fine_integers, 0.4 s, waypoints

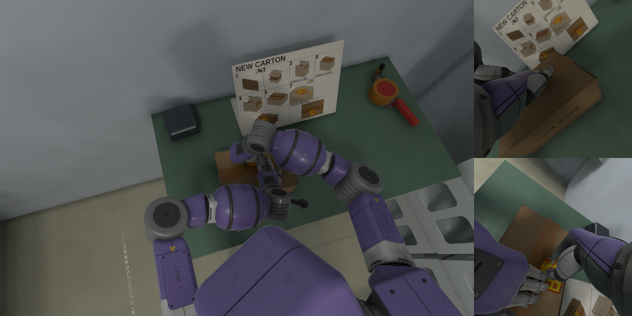R 534 -53 133, 3 -40 -92, 26 89 -38, 8, tips 15 30 125, 15 64 126, 7 43 74, -10 40 66. L 433 -94 94, -3 1 -100, -98 19 3, 31, tips 56 -104 74, 27 -144 97, 3 -155 100, -13 -144 99. Base. Camera 248 80 987, 34 -10 -94, -29 -96 0
53364,-5331,13280,3879,29731,-6196,831,1478,3032,12454,1521,6399,12550,665,4326,7359,-1004,4043,6598,43343,-9395,9397,19895,-24116,-472,3075,5573,-10366,7424,2684,-14370,9663,255,-15512,9984,-1329,-14354,9901,0,0,0

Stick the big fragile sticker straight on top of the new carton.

52900,-3652,13312,3931,29748,-6320,2457,1925,1342,12648,1501,6437,12537,656,4341,7288,-1003,4043,6609,42979,-8999,8416,19686,-23582,-1255,1583,5614,-10339,7422,2672,-14317,9668,1182,-13046,12100,-2831,-14253,9802,25,23,0
